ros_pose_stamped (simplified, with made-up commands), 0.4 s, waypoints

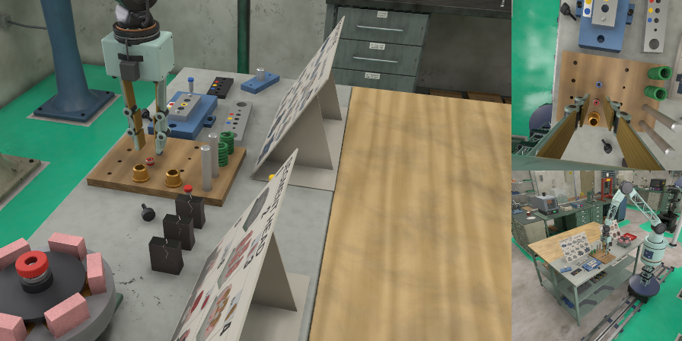R 542 -407 934, 2 0 -100, 1 -100 0, 36. Base. Camera -358 -855 1515, 81 18 -56, 23 -97 2
pose: {position: {x: 0.5424, y: -0.4068, z: 0.9336}, orientation: {x: 1.000, y: 0.004, z: 0.008, w: 0.000}}
gripper: {position: 0.0360}
base: {forward: 0.0000, left: 0.0000, turn_left: 0.000}

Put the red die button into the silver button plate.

pose: {position: {x: 0.5310, y: -0.4071, z: 0.9308}, orientation: {x: 1.000, y: 0.004, z: -0.001, w: -0.001}}
base: {forward: 0.0000, left: -0.0001, turn_left: 0.000}
